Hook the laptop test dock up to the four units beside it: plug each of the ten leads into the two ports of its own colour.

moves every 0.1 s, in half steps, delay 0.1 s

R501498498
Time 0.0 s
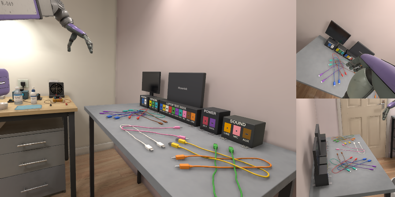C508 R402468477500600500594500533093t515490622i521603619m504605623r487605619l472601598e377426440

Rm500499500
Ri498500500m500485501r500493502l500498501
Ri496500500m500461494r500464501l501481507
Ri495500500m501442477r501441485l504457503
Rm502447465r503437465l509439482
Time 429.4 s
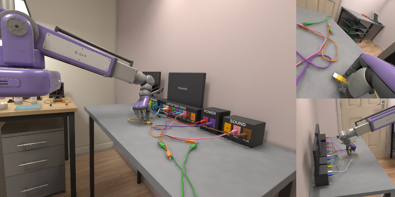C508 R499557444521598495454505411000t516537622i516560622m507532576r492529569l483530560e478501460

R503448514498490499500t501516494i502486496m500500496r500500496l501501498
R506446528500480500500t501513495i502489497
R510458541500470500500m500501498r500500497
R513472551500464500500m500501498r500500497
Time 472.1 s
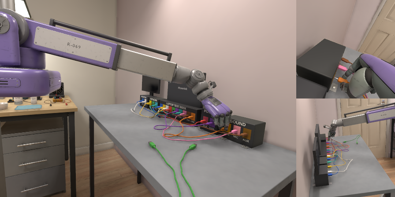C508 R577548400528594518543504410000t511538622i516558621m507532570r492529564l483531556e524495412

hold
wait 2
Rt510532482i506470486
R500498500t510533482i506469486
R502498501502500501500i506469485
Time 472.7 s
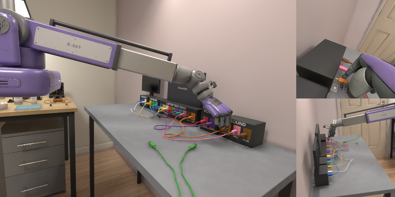C508 R578548401528594518543504410000t511539622i516558621m507532570r492529564l483531556e524495412

R505498503
R506500506502502501500
R506500509
R505500508503502499500
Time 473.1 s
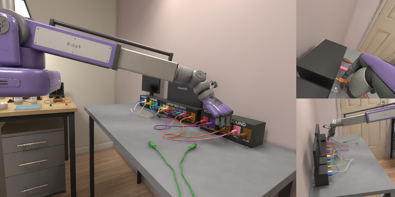C508 R579548401528594519542505409000t511539622i517558621m507532570r492529564l483531556e525495412

R506500509503502499500
R508500510
R510500511
R510500511500502500500
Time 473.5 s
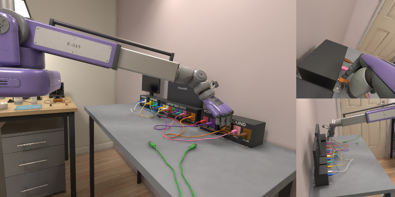C508 R579548402528594519540506409000t510540622i517559622m507532570r492529564l483531556e527495413

R511502509
hold
hold
R507502507t512530484i506471487
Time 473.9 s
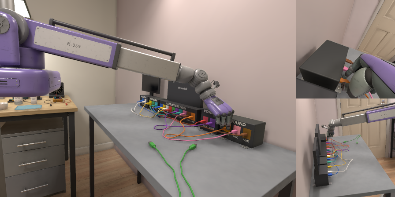C508 R580547402528594518539506408000t509540622i516559622m507532570r492529564l483531556e528495414

R509502508t512526488i505475490
R502502504t511523490i504478492
R496504500t511520491i503480493
R492504495t511518492i503481494
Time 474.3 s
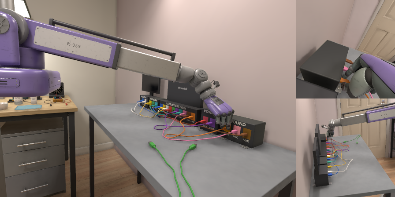C508 R580547403528594518539506408000t510540622i516559622m507532570r492529564l483531556e528495414

R490502494t509518493i503483495
Rt508517493
Ri503485495
Rt506518493
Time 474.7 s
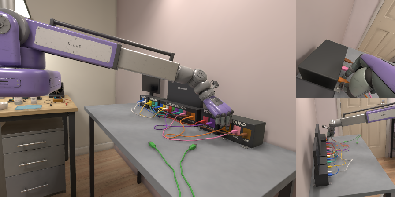C508 R579548402528594519540506408000t513538622i517558622m507532570r492529564l483531556e526495413

R494500499t505517493i501486495
hold
Rt502509497i500493498r500500499
R496500500t501500500i501500500r500500499
R497502501t500499500i501501500r499500500
Rr499500500
R500500500t500499500i501500500r500500499
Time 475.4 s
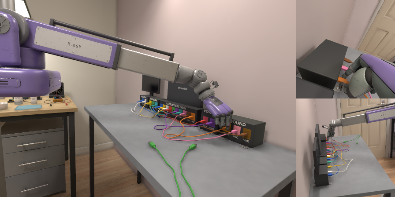C508 R579548402528594519540506408000t513536623i517560622m507532569r492529564l483531556e526495413

R500496500i500501500r500500499
R494486499t500495500i500504501m500500501r500500501l500500501
R487468494t501494500i498506501m500501508r499501505l499500505
R467458482500498500500t501495499m499502513r499501506l500499507
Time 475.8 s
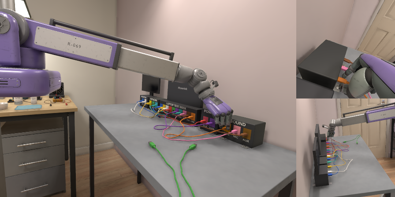C508 R579546402528594519540506408000t513534623i518563623m507532570r492529565l483531557e526494414

R439458466499494502500i498501500m499503513l500501507
R419470452499488502500t501499500i499500500m499503509r500500506l500501504
R412484440498482503500t501499500m500502505r500500505l500501503
R414498434497476505500m500501503r500501504
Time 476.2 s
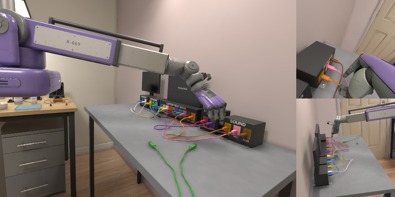C508 R566539395526594520545506411005t514530622i516566623m506535584r492529573l482531564e515488408

R416506431494472506500m500501502r500502504l500501506
R416512431494470506500l500501506
R418516432494470506500
R422522437494472506500
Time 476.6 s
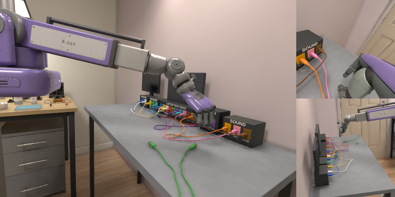C508 R549541381519596521561505421006t515530622i516566623m506536586r492531578l482532569e497487393

R431528445494476506500
R443526455495480504500
R458524465496486502500
R473516479497492501500
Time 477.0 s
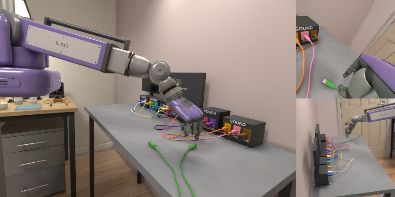C508 R535546371512597520573505432006t515530622i516566623m506536586r492532578l482532570e484491382

R487508490499496502500
hold
hold
hold
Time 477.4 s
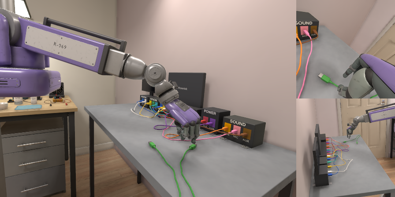C508 R533548369511597520575505434006t515530622i516566623m506536586r492532578l482532570e480492379

R508506510
R517516522
R524526529498502499500
R524530529
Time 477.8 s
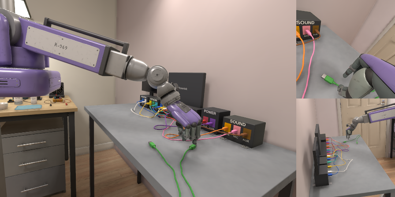C508 R535550372511597519575505434006t515530622i516566623m506536586r492532578l482532570e482494380

R520530524
R513528517
R506524509
R501518506
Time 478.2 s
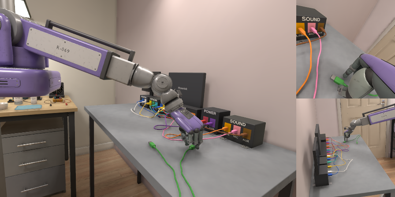C508 R539557376512598519574504433006t515530622i516566623m506536586r492532578l482532570e486499385

R501510503
hold
Rt500503500i500496499
R500502500t500504500i500495499
Ri500497499
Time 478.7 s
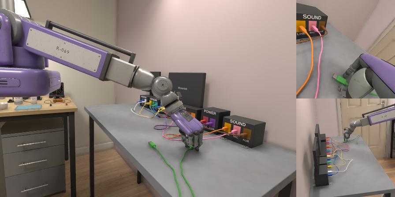C508 R539558377511598519574504433006t515530622i516565623m506536586r492532578l482532570e487501385

Rt501504500i500502500
Rt500504500
Rt500504500i499504501
Rt500505500i499507501
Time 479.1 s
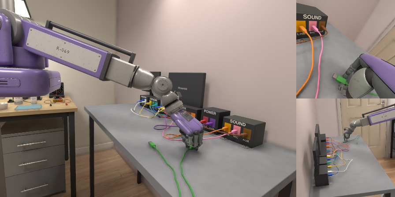C508 R539558377511598519574504433002t515533622i516563622m506536586r492532578l482532570e487501385

Rt500505500
Rt500505500
Rt500505500i500502500
Rt500505500
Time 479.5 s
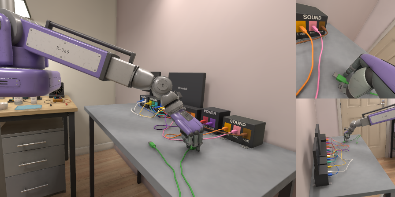C508 R539558377511598519574504433002t515536622i515570623m506536586r492532578l482532570e487501385

Rt499505500
Rt499505500
Rt499504499i500498500
Rt501511495i502485498m500499498r500499498l500500499
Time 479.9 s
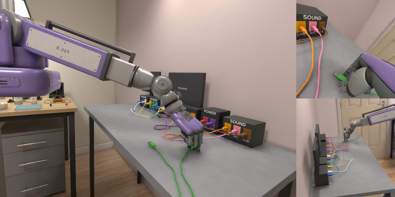C508 R539558377512598519574504433000t516539623i515571623m506537587r492532578l482532570e487501385

Rt500506497i501491499m500498496r500499496l501499496
Rt500509496i501489498
Rt502519491i503482496m500498496r500499496l501499496
Rt503528485i504473491m501498496r500499496l501499496
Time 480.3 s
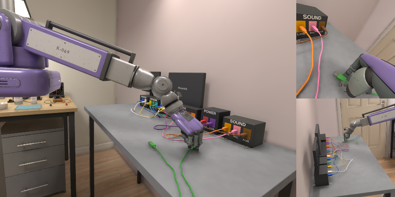C508 R539558377512598519574504433000t516540622i515565623m506535584r492531575l483531566e487501385

Rm501498496r500499496
Ri502473491m501498496r500499496l501500496
Rt505525487i495474490m500499496r500499496l501500497
Rt507525487m500499496r500499496l501500497
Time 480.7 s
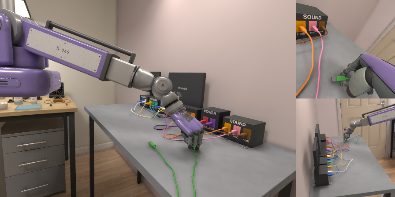C508 R539558377512598519574504433000t514542621i519564623m506535581r492529571l483530562e487501385

Ri505473491m500499496r500499496l501500497
Rm500499496r500499496
R500500500m500499496r500500496
R501488503m500499496l500501499
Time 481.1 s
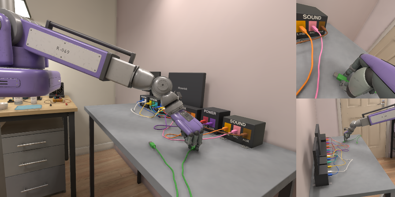C508 R539558377512598519574504433000t515541621i515564623m506535578r492528567l484530558e487501385

R500472507m501499496r500500497l500501499
R497454520500496500500t505520491i503481495m501499496r500500497
R494444536499492502500t503513495i501489498m500499496l500500499
R486440560497492501500m500499496
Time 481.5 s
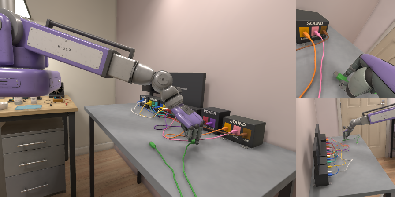C508 R539552379511598519576504435000t517541622i515565623m507534574r492528565l483531557e486497387

R480444582498494499500t501512495m500499497
R475454597500500500500t502514494i502486497l501500501
R474466602500504500500t502517492i503484496
R474476606500506500500t502519491i503481495
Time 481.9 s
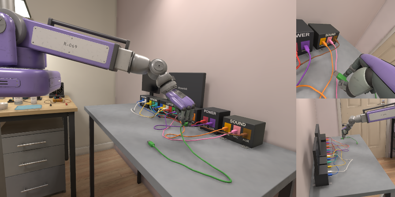C508 R535541396511598518577503436000t517541622i515565623m507533570r492528564l483531556e482488399

R474480606502508501500t502522490i503478494
R469484606502510501500t503524488i504475492
R466488604502512501500t503526486i505472491l500500501
R463492604501514498500t503525487
